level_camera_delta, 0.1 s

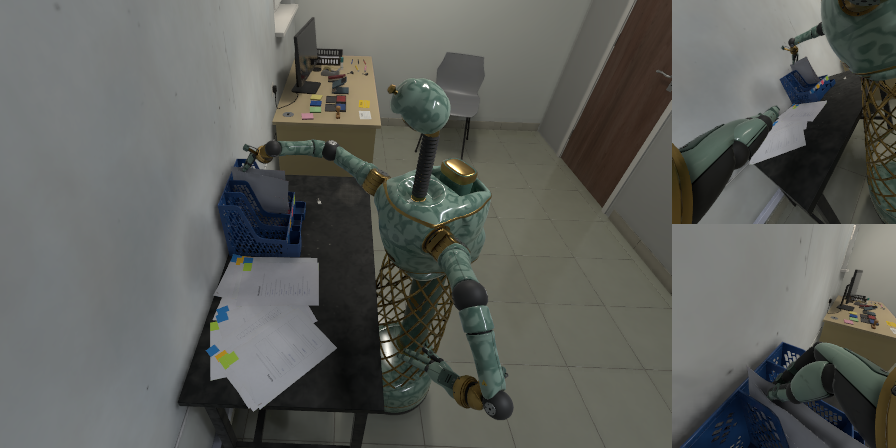R -333 788 1220, -62 78 -10, -11 4 99, 0, tips 14 32 106, 17 40 105, 3 40 105. L 256 875 444, -5 91 41, 85 26 -47, 25, tips 46 -87 62, 22 -121 81, 4 -129 85. Camera 1102, 2 66 75, 100 -2 0

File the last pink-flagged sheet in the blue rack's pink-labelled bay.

Rt500511497i501498499m501500499 L500500500500500500499t500500500i501500500m500500500
